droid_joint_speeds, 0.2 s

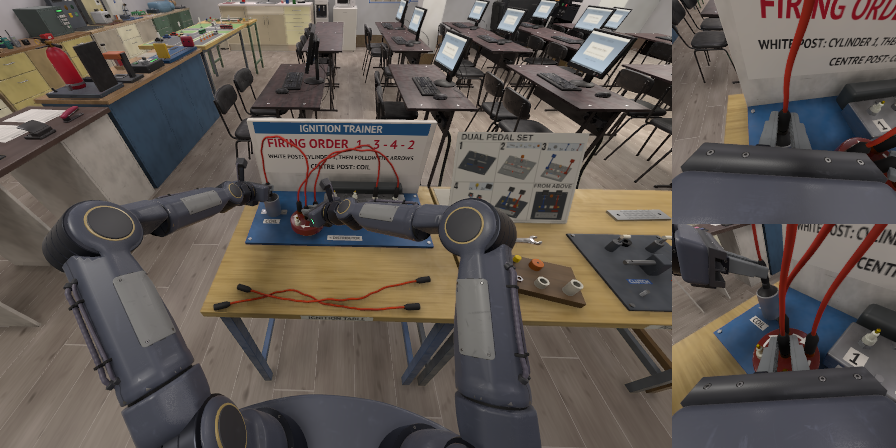R joints -11 64 20 72 16 2 120, 669 151 908, 56 66 -49, 76 -65 1, 16. L joints 28 47 24 75 -7 3 143, 745 304 936, 86 -17 -48, -20 -98 -1, 16. Torso joints 454. Base. Head 5 45. Camera 51 7 1471, 71 6 -71, 8 -100 0

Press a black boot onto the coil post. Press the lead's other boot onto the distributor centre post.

[0.00, 0.05, -0.02, -0.04, -0.02, 0.03, -0.04, 1.00, 0.01, 0.05, -0.01, -0.02, 0.01, -0.01, -0.02, 1.00, -0.002, 0.000, 0.000, 0.00, 0.00, 0.00]
